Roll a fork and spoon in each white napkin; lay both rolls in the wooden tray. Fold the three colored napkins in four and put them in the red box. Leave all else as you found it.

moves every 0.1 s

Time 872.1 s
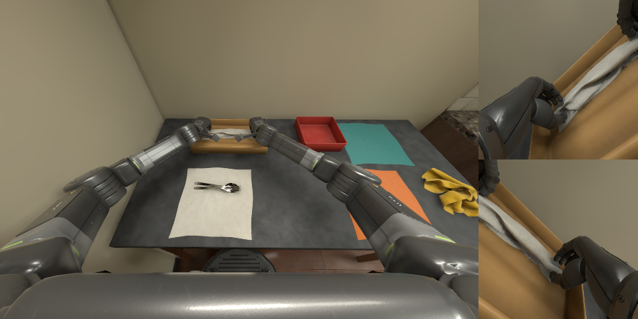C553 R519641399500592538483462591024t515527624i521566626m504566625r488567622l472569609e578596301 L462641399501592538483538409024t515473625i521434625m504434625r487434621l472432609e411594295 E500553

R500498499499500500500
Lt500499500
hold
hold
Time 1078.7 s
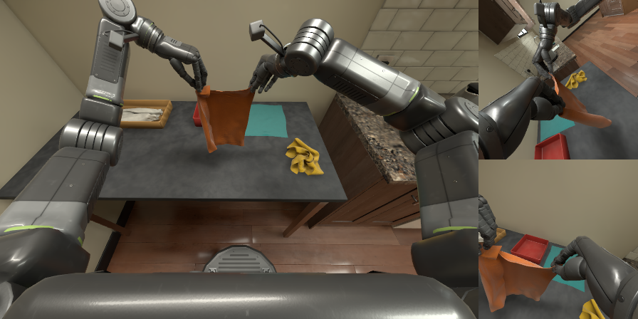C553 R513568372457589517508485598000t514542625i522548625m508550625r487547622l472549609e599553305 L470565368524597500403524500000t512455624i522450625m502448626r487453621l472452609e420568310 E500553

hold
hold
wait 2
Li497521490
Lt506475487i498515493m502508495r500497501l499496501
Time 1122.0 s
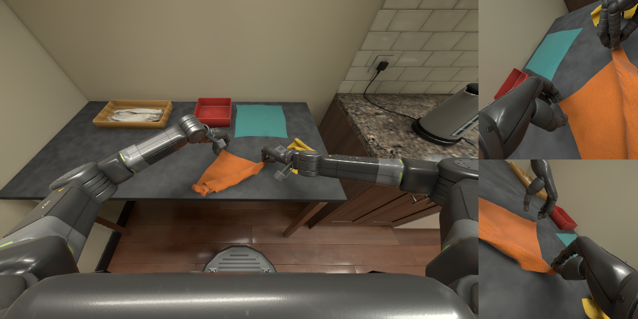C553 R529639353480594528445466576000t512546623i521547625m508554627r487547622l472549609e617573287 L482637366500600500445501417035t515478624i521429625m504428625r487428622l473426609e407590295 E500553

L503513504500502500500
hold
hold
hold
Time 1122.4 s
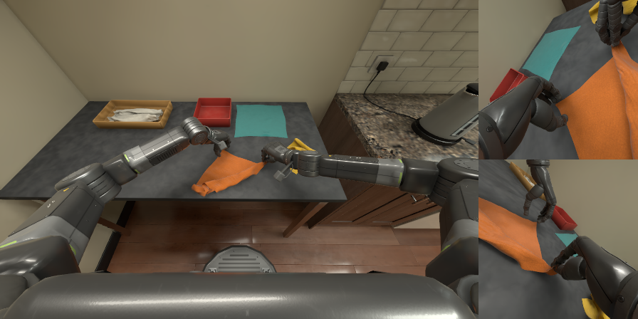C553 R529639353480594528445466576000t512546623i521547625m508554627r487547622l472549609e617573287 L483640366500600501444501417035t515478624i521429625m504428625r487428622l473426609e408591296 E500553

hold
hold
L500502499
L501506499
L501508499
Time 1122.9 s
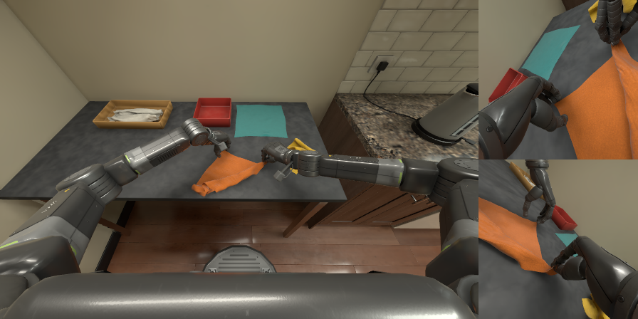C553 R529639353480594528445466576000t512546623i521547625m508554627r487547622l472549609e617573287 L483641366500600501444501417035t515478624i521429625m504428625r487428622l473426609e408592295 E500553

L501507500
L501507500
L501507499
L501505499
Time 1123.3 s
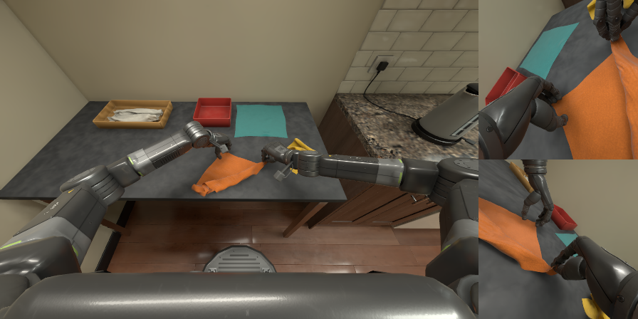C553 R529639353480594528445466576000t512546623i521547625m508554627r487547622l472549609e617573287 L483644367500600500444501417035t515478624i521429625m504428625r487428622l473426609e410593295 E500553

hold
L500499499
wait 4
L499500499
L499502499
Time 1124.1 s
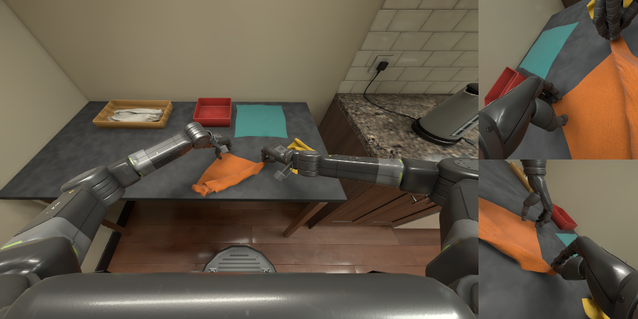C553 R529639353480594528445466576000t512546623i521547625m508554627r487547622l472549609e617573287 L483645366500600501444501417035t515478624i521429625m504428625r487428622l473426609e410594295 E500553

L499503499
L500503499
hold
hold
hold
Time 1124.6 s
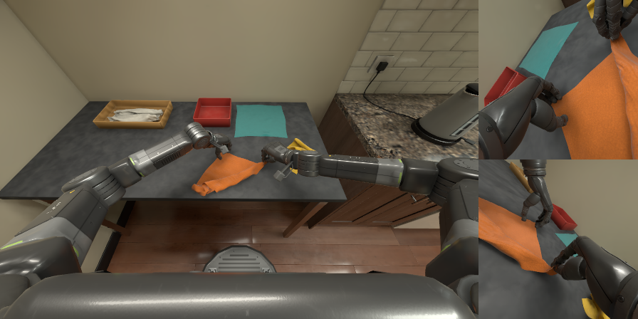C553 R529639354480594528445466576000t512546623i521547625m508554627r487547622l472549609e617573288 L484645367500600501444501417035t515479624i521429625m504429625r487428622l473426609e410594295 E500553

L499503499t500499500
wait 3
L499503499499500501500
Lt501498500
hold
Li500499500
hold
Lt500499500
Li500498501m500499501
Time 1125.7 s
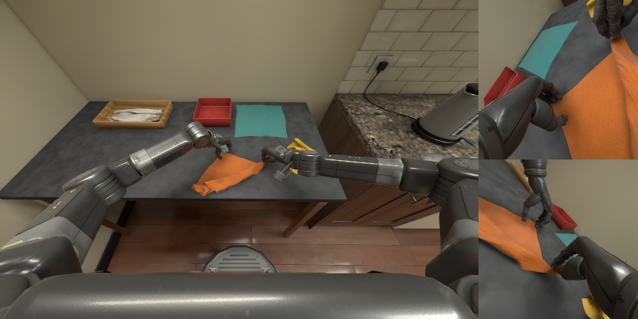C553 R529639354480594528445466576000t512546623i521547625m508554627r487547622l472549609e617573288 L484645367500600500444500417033t515477624i521429625m504429625r487428622l473426609e410594296 E500553

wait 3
Lm500498500
Lt500501500
hold
Li501497500
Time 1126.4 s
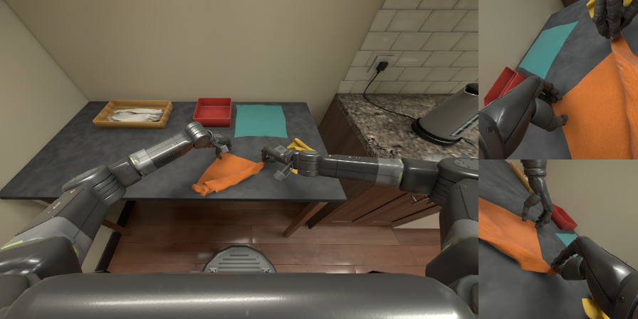C553 R529639354480594528445466576000t512546623i521547625m508554627r487547622l472549609e617573288 L484645367500600500444500417034t515477624i521429625m504428625r487428622l473426609e410594296 E500553

hold
hold
Li500498501
Lm500500501
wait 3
Lt500496500i500505500m500505500r500505500l500505500
Li500506500
L499503498t500496500i500507500m500506500r500506500l500505500
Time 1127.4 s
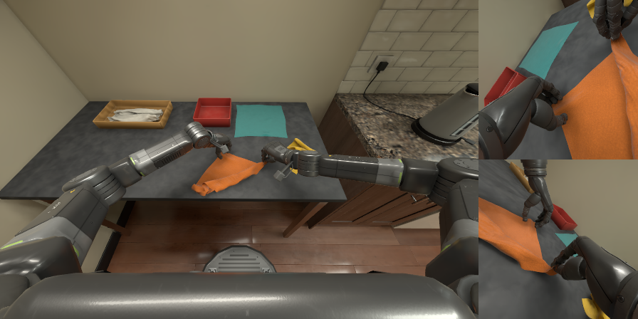C553 R529639354480594528445466576000t512546623i521547625m508554627r487547622l472549609e617573287 L484645367500600500444500417030t515476624i521430626m504431626r487431622l472429609e410594296 E500553

Lt500496500i500506500m500506500r500506500l500505500
Lt500496500i500506500m500506500r500506500l500505500
Lt500496500i500506500m500506500r500506500l500505500
Lt500496500i500506500m500506500r500506500l500505500
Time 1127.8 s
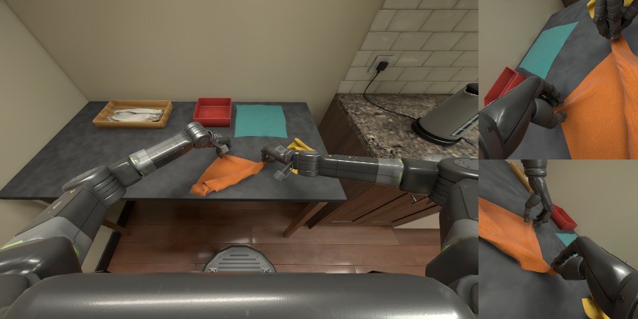C553 R529639354480594528445466576000t512546623i521547625m508554627r487547622l472549609e617573287 L484645367500600500444500417016t515470624i521439626m504439626r487439622l472436609e410594295 E500553

Lt500496500i500506500m500506500r500506500l500505500
Lt500496500i500506500m500506500r500506500l500505500
Lt499495500i500506500m500506500r500506500l500505500
Lt499495500i500506499m500506500r500506500l500505500
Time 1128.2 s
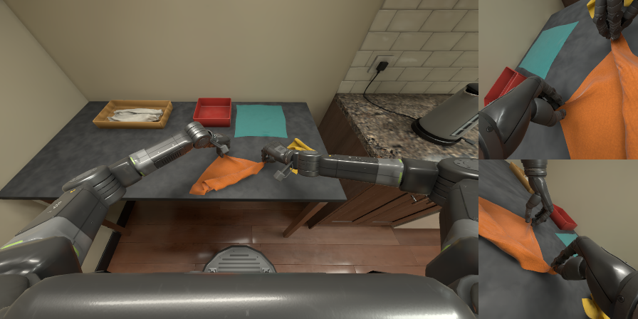C553 R529639354480594528445466576000t512546623i521547625m508554627r487547622l472549609e617573287 L484645367500600500444500417004t515466624i521447626m504447626r487447622l472442609e410594295 E500553

Lt500495500i500506499m500506500r500506499l500505500
Lt500494500m500505500l500505500
Lt500491497i499505498m500503498r500502500l501505500
Lt502477491i498514495m501507496
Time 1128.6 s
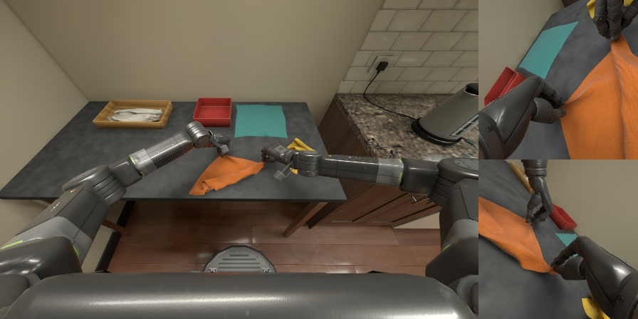C553 R529639354480594528445466576000t512546623i521547625m508554627r487547622l472549609e617573287 L484645367500600500444500417000t515464626i522449626m504451626r487453621l472448609e410594296 E500553

Lt504465483i497520490m501510494
Lt504463481i497521490m501511494l500501500
hold
hold
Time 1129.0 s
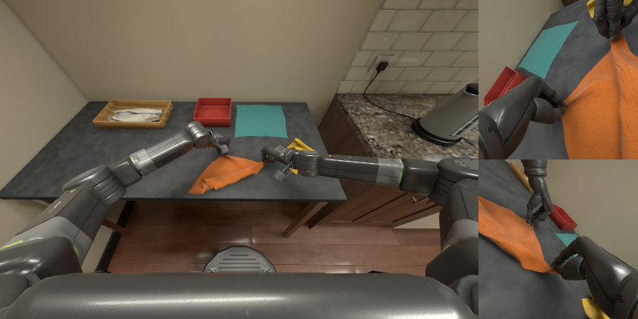C553 R529639354480594528445466576000t512546623i521547625m508554627r487547622l472549609e617573288 L484645367500600500444500417000t516462625i522450625m503453625r487453622l473451609e410594296 E500553

hold
hold
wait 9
R500494501499498499500 L498496498500499500500
R501489503499496499500 L496489497501497499500
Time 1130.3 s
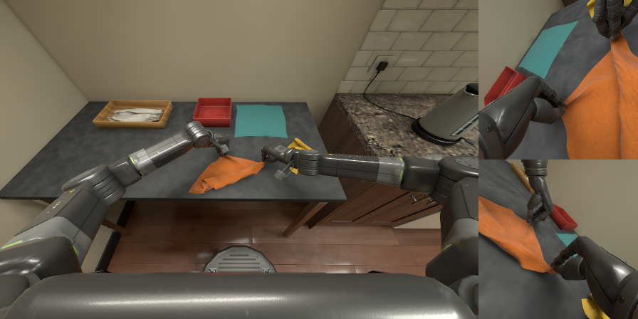C553 R530638354480594527444467576000t512546623i521547625m508554628r487547622l472549609e617572288 L483644367500600500445500417000t516461624i521450626m504453625r487453622l472451609e410594296 E500553

R501485504499495499500 L495482498501496499500
R501484503498495498500 L495478497501496499500t504465482
R501482504498494498500 L495477498501497500500
R500481505498494498500 L495476498502497499500
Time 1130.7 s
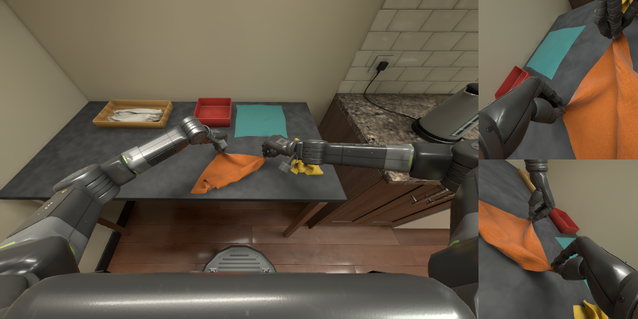C553 R530632356480595523438470572000t512546623i521547625m509554628r487547622l472549609e617563290 L481636366501600501449502414000t516461624i522450626m504453625r487453622l472451609e407592295 E500553

R500481505498494498500 L494474498502496499500
R499479505498493498500e491458512 L493473498501495499500
R499476506498493499500 L492471499501494499500
R498474506499493499500 L492469500502494499500
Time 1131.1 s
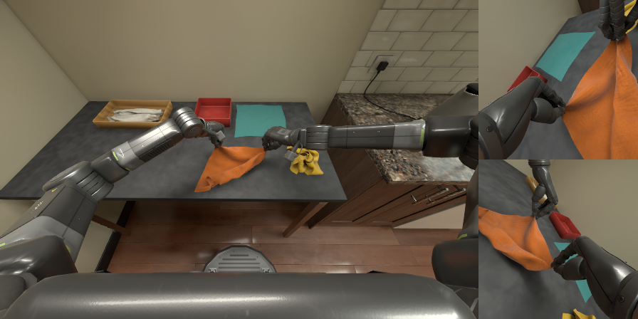C553 R530625358480596519432472567000t512546623i521547625m509554628r487547622l472549609e614548294 L479627366502600503454504411000t516461624i522450626m504453625r487453622l472451609e405589295 E500553

R497473506499494499500 L491468500502493500500
R495471506499493499500 L490467500502493500500
R494468507499493499500 L489466500502492499500
R493468507499493499500 L489467500502493499500e494485503
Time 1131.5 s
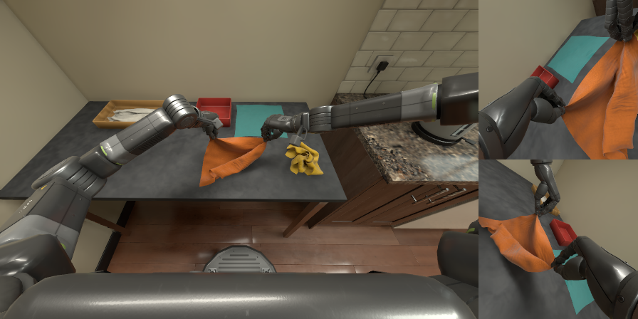C553 R528612361479597516425474560000t512546623i521547625m509554628r487547622l472549609e606529298 L475613366502600507464507407000t516461624i522450626m504453625r487453622l472451609e402585295 E500553

R494472506500494499500e476464502 L491471501502494499500
R495478505500495499500e486480500 L493477501501495500500
R497483504499496499500e493490499 L495481500501495500500
R497480505499496499500m496485492e492489499 L496479501501495500500
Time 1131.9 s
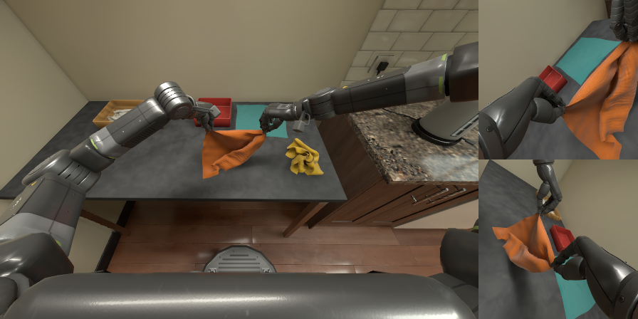C553 R527604363480597514420475555000t511546623i521547625m508554628r487547622l472549609e599518298 L472604367502600509471509405000t516461624i522450626m504453625r487453622l472451609e401580297 E500553

R496475506499495499500e491487499 L495475502502495499500
R495471509500494500500 L494471503502494499500
R496471510500495500500 L493470504502494500500
R496472511500496500500 L493471506502495500500
